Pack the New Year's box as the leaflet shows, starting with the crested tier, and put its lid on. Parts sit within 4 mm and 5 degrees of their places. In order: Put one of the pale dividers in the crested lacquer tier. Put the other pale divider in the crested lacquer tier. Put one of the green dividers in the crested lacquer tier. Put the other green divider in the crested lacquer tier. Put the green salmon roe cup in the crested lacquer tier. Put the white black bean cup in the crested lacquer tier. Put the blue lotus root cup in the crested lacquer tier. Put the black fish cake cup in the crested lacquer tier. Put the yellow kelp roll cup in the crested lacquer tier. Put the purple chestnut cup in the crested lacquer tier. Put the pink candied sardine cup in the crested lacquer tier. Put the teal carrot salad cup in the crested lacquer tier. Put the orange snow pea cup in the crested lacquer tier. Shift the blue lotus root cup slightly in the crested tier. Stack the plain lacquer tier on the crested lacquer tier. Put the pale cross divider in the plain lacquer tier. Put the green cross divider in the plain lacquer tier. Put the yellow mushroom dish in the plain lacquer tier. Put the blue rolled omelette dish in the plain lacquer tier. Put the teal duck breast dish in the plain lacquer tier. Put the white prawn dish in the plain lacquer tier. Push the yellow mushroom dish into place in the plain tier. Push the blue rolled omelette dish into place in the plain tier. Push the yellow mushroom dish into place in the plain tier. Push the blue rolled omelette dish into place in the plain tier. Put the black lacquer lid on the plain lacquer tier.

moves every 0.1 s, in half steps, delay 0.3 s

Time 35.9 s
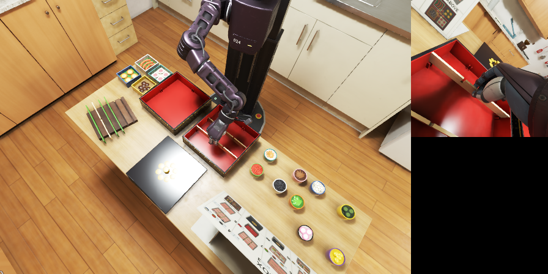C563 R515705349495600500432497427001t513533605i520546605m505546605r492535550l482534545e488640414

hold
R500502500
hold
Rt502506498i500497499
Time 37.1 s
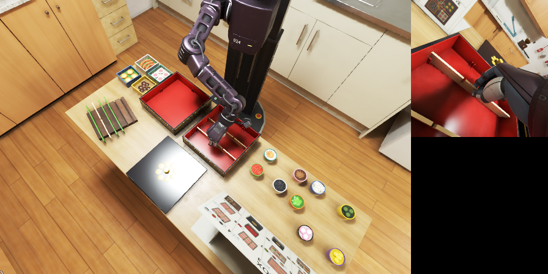C563 R515710349495600501431497427001t513533604i520546605m505546605r492535550l482534545e489645414

hold
Rt501504499i499498499
Rt500502500i500499500m500499500
Rt500499500i500501500m500501500
Rt500497500i500503500m500503500
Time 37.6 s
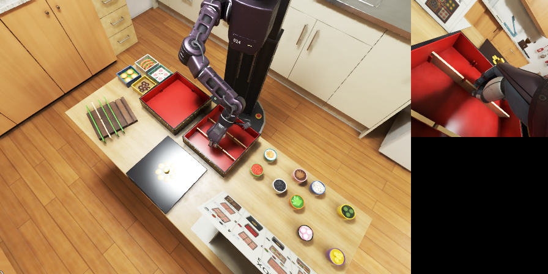C563 R515711349495600501431497427001t513533604i520546605m505546605r492535550l482534545e489646414

Rt500495500i500505500m500505500
Rt500493500i500507500m500507500r500500502l500500501
Rl500499502
Rl501498503
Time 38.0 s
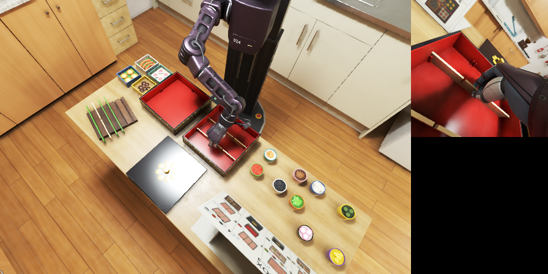C563 R515711349495600501431497427004t513531605i520548605m505548605r492535550l482534545e489646414

Rr500500502
Rl500500501
R502496502r499500502l500500501
R502478502
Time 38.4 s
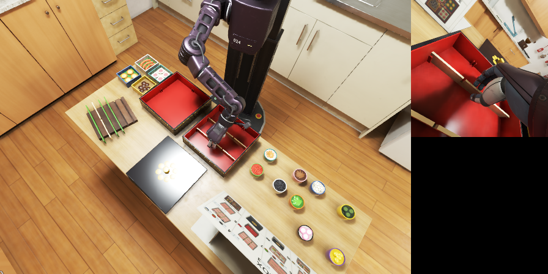C563 R515711349495600501431497427017t513525605i520554605m505554606r492534553l483532548e489646414

R502456502r500500502l500500501e496466503
R500436502e499442504
R496422503l500501501e498428509
R469426510r500499501e486416519
R439438521500502500500e470414531
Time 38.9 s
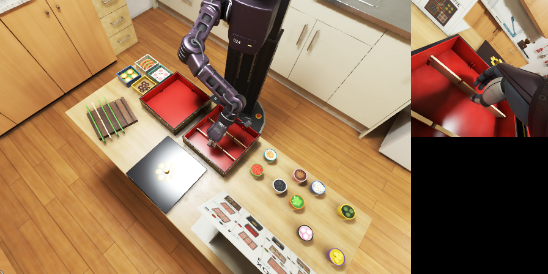C563 R515705349495600501431497427017t513524605i520554605m505554606r492534554l482532549e489639414

R410462529498504500500e445438542
R394482532498506500500e432468545
R390498533500506500500e426490548
R392502532500506500500e430496549
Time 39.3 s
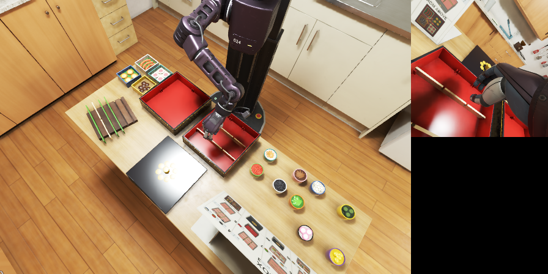C563 R506691352494600501431497428017t513524605i520554605m505554606r492534556l482533550e482623420

R392504532498506500500e433498553
R392500532498506502500
R390500533498506502500
R392502532498506500500
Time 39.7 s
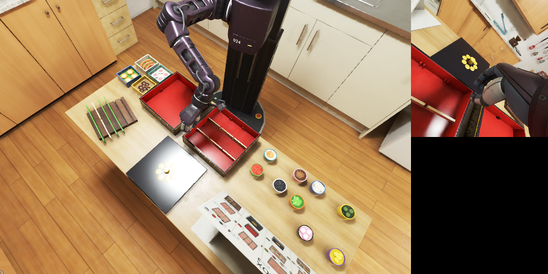C563 R483691358495600500428496431017t513524605i520554605m505554606r492533556l482533550e467622430

R393504534498506500500
R394502532498506502500e451524557
R392502532498506502500e456524556
R392502532498506500500e462526553
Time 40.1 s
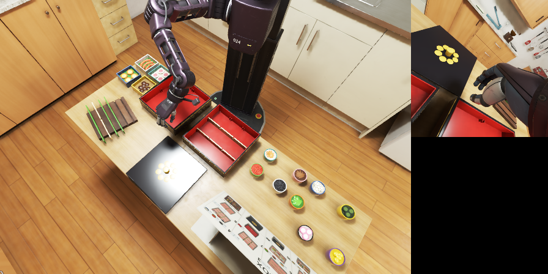C563 R459692365495600499425495434017t513524605i520554605m505554606r492533556l482533550e455624442

R392502532496506501500e465532550
R392502532496506503500
R390502533498506502500
R392500532498506500500
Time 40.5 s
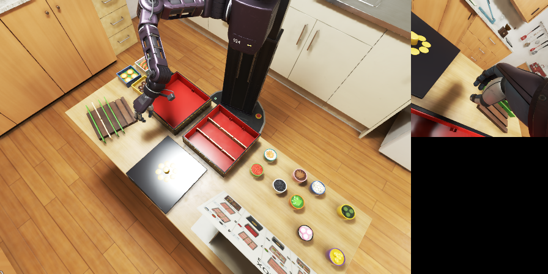C563 R436692371494600498422494437017t513524605i520554605m505554606r492533556l482533550e447630453

R396504532498506500500
R400508531498504502500e494516509
R408516527498504502500
R419522523496504503500
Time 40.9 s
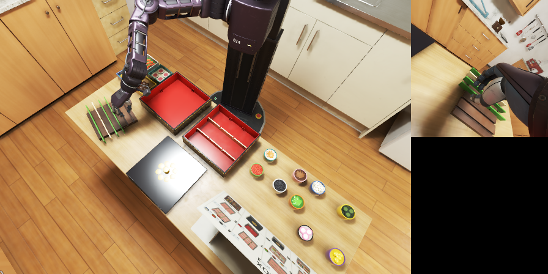C563 R413693377494600497420493441017t513524605i520554605m505554606r492533556l482533550e443635459

R444530518
R468532511498502502500
R489520504
hold
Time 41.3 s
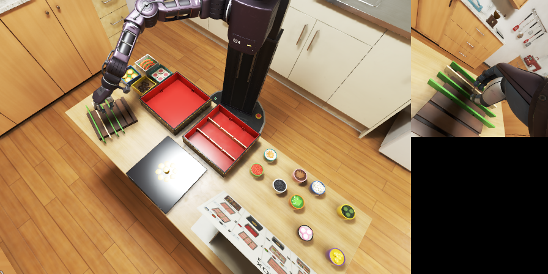C563 R393698383493600495418492443017t513524605i520554605m505554606r492533556l482533550e443640458

hold
hold
hold
hold
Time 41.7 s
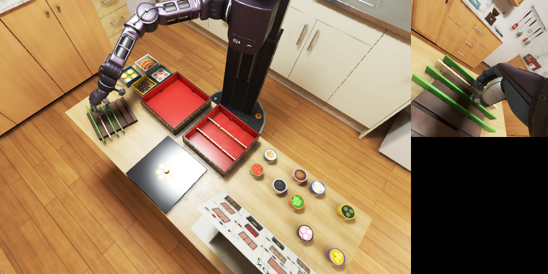C563 R391701383492600495418491443017t513524605i520554605m505554606r492533556l482533550e443642458

R506498499
hold
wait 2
R502510502
R502524502
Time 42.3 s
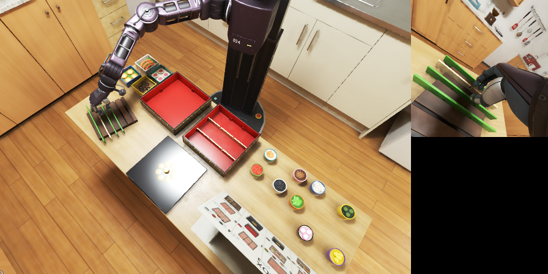C563 R392701383492600495418491444017t513524605i520554605m505554606r492533556l482533550e443642458

R504536501500502500500
R504540501
R504534501
R503528504500500498500
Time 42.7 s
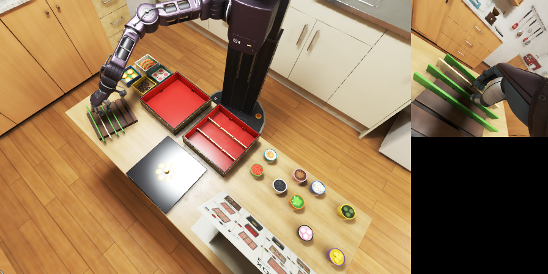C563 R392705383492600495418491444017t513524605i520554605m505554606r492533556l482533550e443645457

R502516502
R504504501500500500500
hold
R502496502
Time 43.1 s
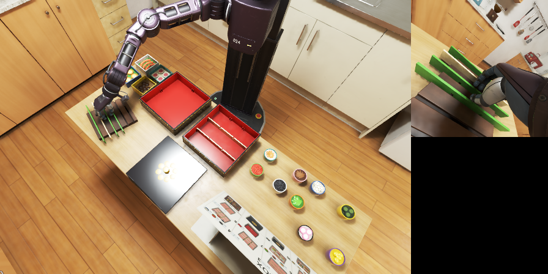C563 R392712383493600495417492444017t513524605i520554605m505554606r492533556l482533550e444648456

hold
hold
Rt499506500i500495500m500494500
hold
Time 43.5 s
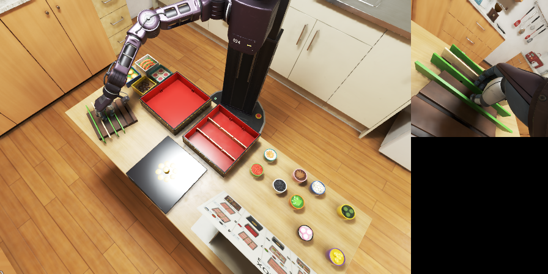C563 R392712383493600495417492444017t513524605i520554605m505554606r492533556l482533550e444648456

Rt500506500i500494500m500494500
Rt500506500i499494500m500494500
Rt500506500i499494500m500494500
Rt500506500i500494500m500498500
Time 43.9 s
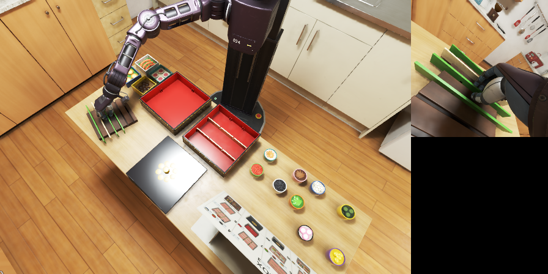C563 R392712383493600495417492444007t512530605i520549606m505549606r492533556l482533550e444648456

R502488502t500504498i499497499m500497498r500500499
R505468503t501506497i499497498m499496497r500500498l500500498
R516446501500494500500i499497498r500500497
R536430497500486500500t501507497i500499498m500498499e491448524
